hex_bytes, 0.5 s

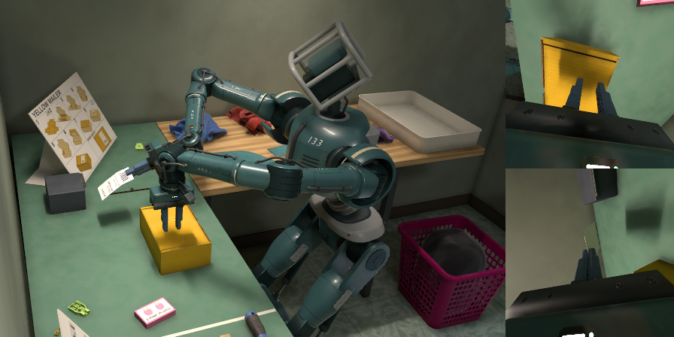R -301 828 1437, -85 36 -37, 33 93 15, 0. L -148 867 1235, 1 100 0, -91 0 -41, 26. Base. Camera 991, 4 48 88, 100 -9 0

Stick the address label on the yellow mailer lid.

37B9424D3800800800FED800800800800800800C44800800800
